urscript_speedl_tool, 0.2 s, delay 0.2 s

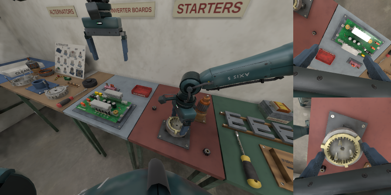R 143 372 272, 1 100 0, -13 0 99, 92. L -141 120 396, 0 100 0, -100 0 8, 110. Base. Camera 463, 0 63 77, 100 0 0

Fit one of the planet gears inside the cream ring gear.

speedl(in_tool([-0.031, -0.030, -0.079, 0.00, 0.00, 0.00]), a=5) # right
rq_move(41) # right
speedl(in_tool([0.000, 0.000, 0.000, 0.00, 0.00, 0.00]), a=5) # left
rq_move(0) # left
set_base([0.000, 0.000, 0.00])
